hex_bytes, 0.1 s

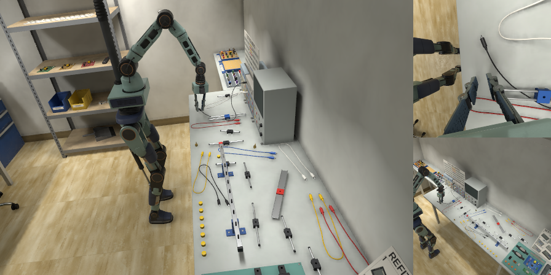R -142 923 1784, -13 99 4, 94 11 31, 26. Base. Camera 994, -6 55 84, 99 10 0

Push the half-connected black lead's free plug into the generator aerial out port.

88D8087FD8008BC7C2CFB800800800
